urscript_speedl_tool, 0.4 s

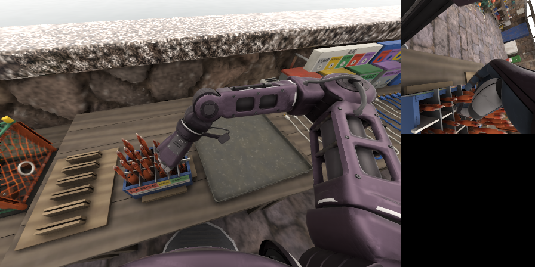R -80 352 182, -28 94 19, -57 0 -82, 15, tips 13 20 104, 12 59 105, 5 37 63, -8 34 56, -18 33 50. Base. Head -1 50. Camera 516, 0 77 64, 100 0 0

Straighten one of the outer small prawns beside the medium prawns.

speedl(in_tool([0.000, -0.002, 0.063, 0.01, -0.01, -0.01]), a=5)
rq_move(205)
set_thumb([0.000, 0.000, 0.000])
set_index([0.000, 0.000, 0.000])
set_middle([0.000, 0.000, 0.000])
set_ring([0.000, 0.000, 0.000])
set_little([0.000, 0.000, 0.000])
set_base([0.000, 0.000, 0.000])
set_head([0.00, 0.00])
